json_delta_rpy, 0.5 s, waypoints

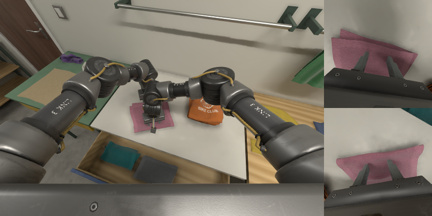R 488 47 892, 16 4 -99, -24 97 0, 52. L 642 85 893, 7 2 -100, 24 -97 0, 51. Base. Head 0 54. Camera 123 1 1553, 58 0 -81, 0 -100 0

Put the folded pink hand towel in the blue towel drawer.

{"right": {"position": {"x": -0.3, "y": 0.3, "z": -2.4}, "rotation": {"roll": 0.2, "pitch": -0.2, "yaw": 0.1}}, "left": {"position": {"x": 0.1, "y": -0.3, "z": -3.2}, "rotation": {"roll": 0.0, "pitch": -0.2, "yaw": 0.1}}}
